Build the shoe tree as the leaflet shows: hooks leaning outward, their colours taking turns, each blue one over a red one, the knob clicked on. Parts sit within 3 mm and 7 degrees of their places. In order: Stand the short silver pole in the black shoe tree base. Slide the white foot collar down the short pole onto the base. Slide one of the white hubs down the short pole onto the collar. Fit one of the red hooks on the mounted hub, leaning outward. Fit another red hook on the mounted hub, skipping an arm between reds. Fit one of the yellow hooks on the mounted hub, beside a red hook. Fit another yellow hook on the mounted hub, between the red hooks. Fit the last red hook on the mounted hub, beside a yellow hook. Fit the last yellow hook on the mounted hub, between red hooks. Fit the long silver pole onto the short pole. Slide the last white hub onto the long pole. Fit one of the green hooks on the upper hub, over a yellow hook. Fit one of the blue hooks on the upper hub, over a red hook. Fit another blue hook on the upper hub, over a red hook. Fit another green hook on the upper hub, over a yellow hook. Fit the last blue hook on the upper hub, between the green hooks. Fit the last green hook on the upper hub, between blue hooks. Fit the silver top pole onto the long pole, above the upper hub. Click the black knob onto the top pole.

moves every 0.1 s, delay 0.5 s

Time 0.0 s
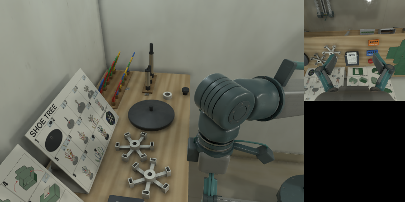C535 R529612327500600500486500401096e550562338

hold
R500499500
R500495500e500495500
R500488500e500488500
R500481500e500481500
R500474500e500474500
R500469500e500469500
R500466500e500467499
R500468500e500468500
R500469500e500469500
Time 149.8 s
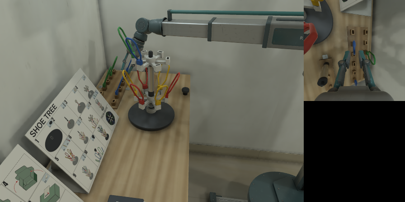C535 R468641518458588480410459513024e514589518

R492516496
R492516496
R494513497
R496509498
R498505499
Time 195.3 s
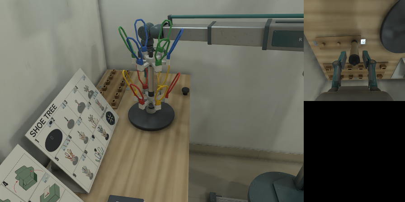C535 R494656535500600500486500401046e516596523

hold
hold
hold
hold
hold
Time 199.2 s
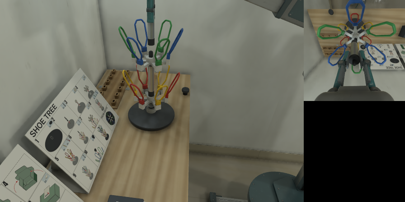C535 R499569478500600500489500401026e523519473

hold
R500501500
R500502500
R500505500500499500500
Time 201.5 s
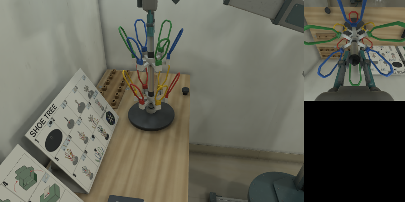C535 R499579478500600500490500401026e523528472

R500495500
R500489500
R500477500
R501468500
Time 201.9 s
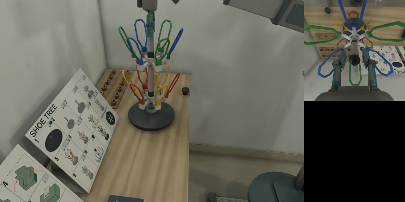C535 R499579478500600500490500401046e523528472

R502466501
R506470504
R519479512500501500500
R535487521500502500514
R551497530500503500500
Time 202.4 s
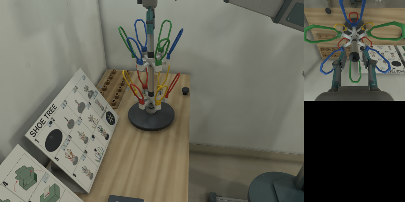C535 R499573478500600500490500401046e523523472

R560504535500504500500
R561514536500504500500
R557523534500504499500
R550535532500504499500
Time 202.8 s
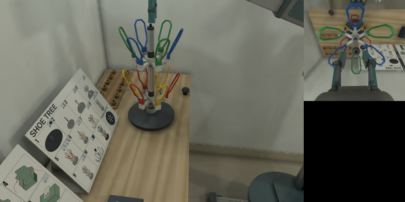C535 R504565481500600500489500401046e527516475

R544546529500505499500
R536557526500505500500
R530565525500506500500
R523569524501506500500
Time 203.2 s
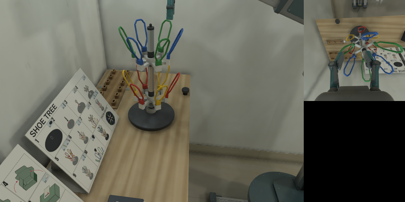C535 R523568492499600500485500401060e546520484

R519572525501506500500
R515573527501506500500
R514575529500506500500
R512576531500506500500
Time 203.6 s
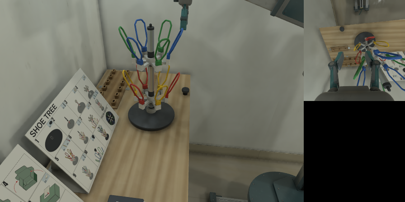C535 R537588502500600499478499402060e558535491

R511577531500506500500
R509577530501506500500
R507578527501506500500
R506578523501505500500
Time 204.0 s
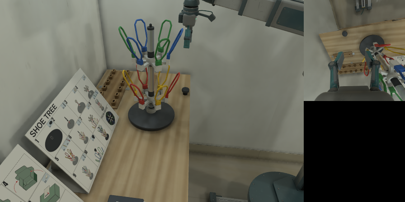C535 R542609510500600500473500404060e564555498

R505578518500505500500
R504576513500504500500
R502572508500503500500
R501558504
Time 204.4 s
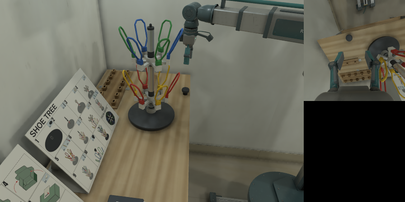C535 R545638521500600500465500406060e566577507

R501540502
R501521501
hold
R500503500
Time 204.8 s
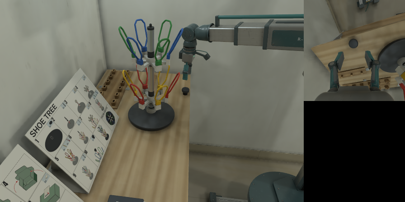C535 R546660525500600500461500408060e567598511

hold
R500500500500501500500
hold
hold
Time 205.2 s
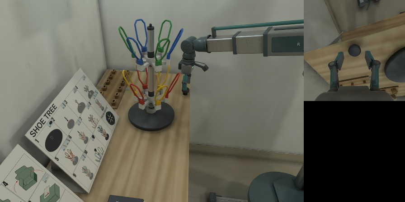C535 R547671525500600500461500408060e567607512

hold
R500503500
R499507499
R499511499
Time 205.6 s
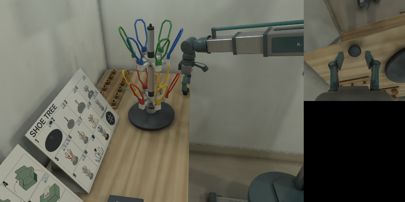C535 R547671525500600500460500408060e567608512

R499514500
R500515500
R500516500
R500513500
R500509500
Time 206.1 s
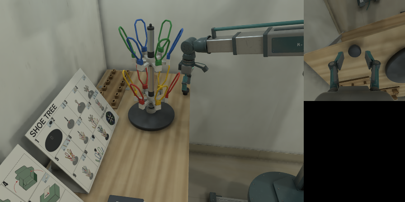C535 R547672525500600500460500408060e566609512

R500505500
hold
hold
R500500500500500500460
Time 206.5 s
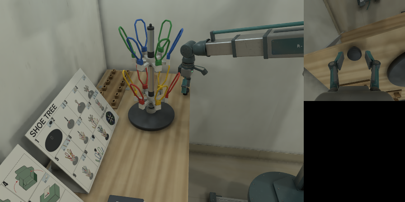C535 R547677525500600500460500408060e566613512

R500500500500500500460
R500500500500500500460
hold
R500500500500500500460
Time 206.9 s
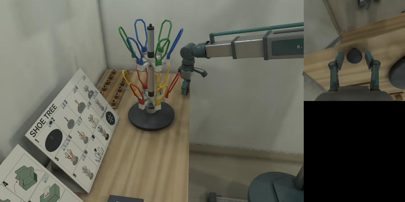C535 R547679525500600500460500408060e566614512

R500500500500500500460
R500500500500500500490
R500500500500500500490
R500500500500500500490
hold
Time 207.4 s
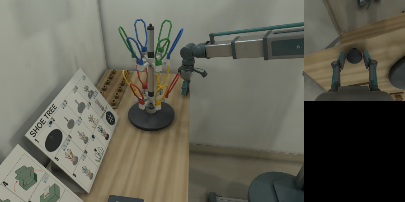C535 R547679525500600500460500408041e566614512

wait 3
R500497500
R500492500
R500480500
R500466500
R499449500500499500500
R498435499500498500500
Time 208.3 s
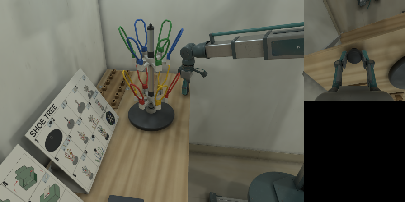C535 R547679525500600500460500408040e566614512

R496425498500497500500
R495420497500497500500
R491418495500496500500
R488418493500496500500
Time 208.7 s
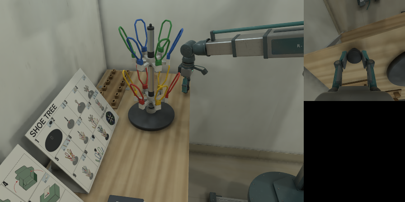C535 R546669525500600500460500408040e566606512

R484420488500495500500
R483421483500495500500
R485422477500495500500
R489422473500495500500
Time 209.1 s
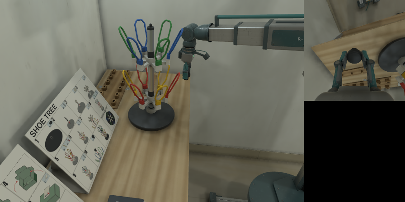C535 R545644525500600500463500407040e566585511

R492422470500495500500
R494423468499495499500
R492425466499495499500
R488427465499495500500
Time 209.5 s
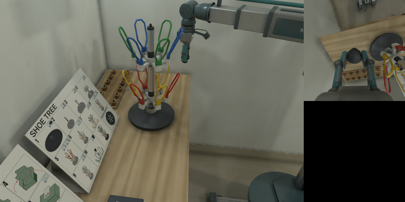C535 R540621521500600500468500405040e561562507

R481432463500495500500
R474438462500495500500
R465448461500495499500
R456457461499496500500
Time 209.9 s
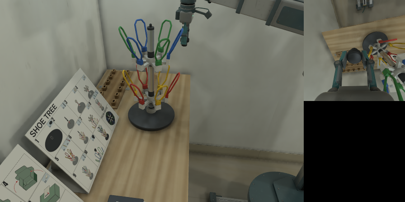C535 R537593510500600500474500403040e559541498

R447466461499496500500
R441473461499496500500
R439481462
R442489466500497500500
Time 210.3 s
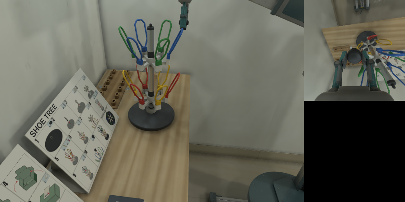C535 R532574499500600501479501402040e552523488

R454497474
R469504483
R484507491
R493508496
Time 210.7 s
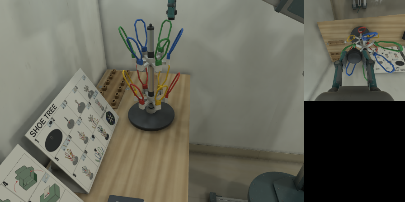C535 R512562485501600500484500401040e534513478

hold
hold
hold
hold
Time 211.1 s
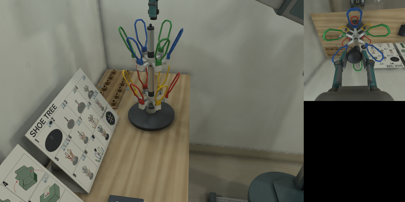C535 R500561479501600500485500401040e522513473

R500502500
R500503500
R500505500
R500507500500499501500
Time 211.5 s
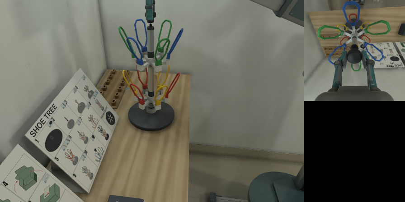C535 R499563478500600500485500401040e522514472

R500509500
R500510500
R500510500
R500510500
R500510500
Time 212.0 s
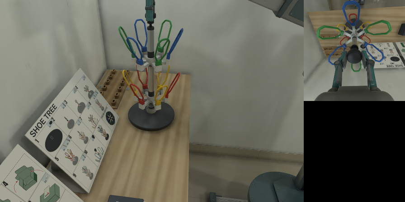C535 R499564478500600500485500401040e522515472

R500510500
R499511500
R499513500
hold
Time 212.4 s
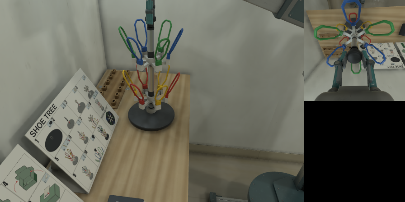C535 R499568478499600500486500401040e522518472

R499511500
R499508500
R499504500
R499501500
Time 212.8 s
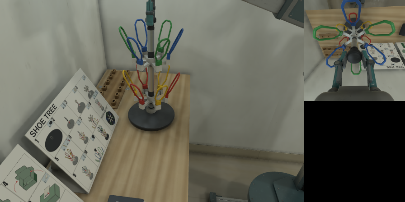C535 R499568478499600500486500401040e522519472

R500498500
R500496500
R500495500
hold
hold
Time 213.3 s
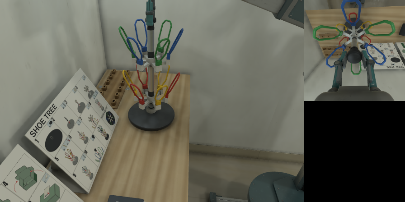C535 R499568478499600500486500401040e522519472

R500499500
hold
hold
hold
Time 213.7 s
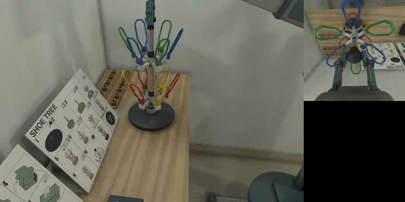C535 R499567478499600500486500401040e522518472

R500502500
R500503500500501499500
R500504500
R500504500
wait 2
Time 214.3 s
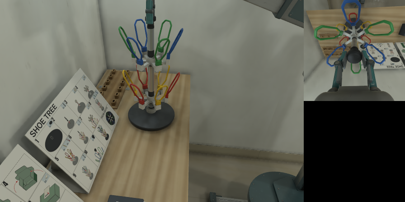C535 R499567478499600500486500401040e522517472

hold
hold
R500501500500500500520
hold
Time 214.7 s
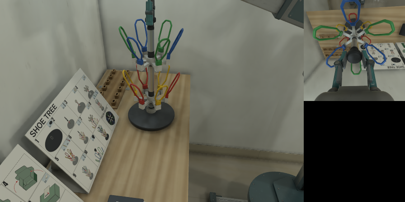C535 R499568478500600500485500401040e522519472

hold
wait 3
R500499500
R500495500
R500488500
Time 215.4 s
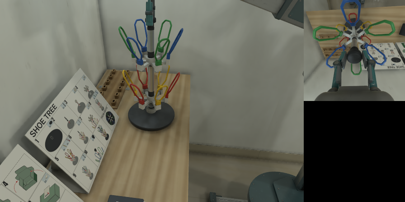C535 R499568478500600500485500401059e522519472

R500480500
R502473500
R514471498500500501500
R528472497500500502500
R543477494500500505500
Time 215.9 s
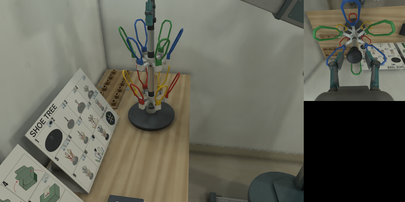C535 R499567478500600500485500401060e522518472

R551480493501500509500
R555484492501500510500
R554487492502500510500
R545491493501500507500
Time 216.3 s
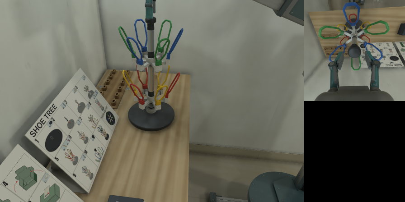C535 R501559478500600500485500401060e526510472

R533495495
R519498498
hold
R503500500500500500500
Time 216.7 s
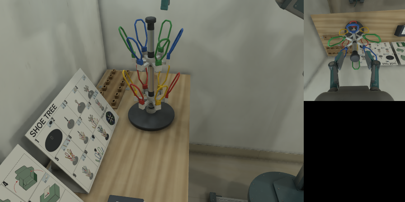C535 R517552475490600501485500401060e548506469

hold
hold
hold
hold
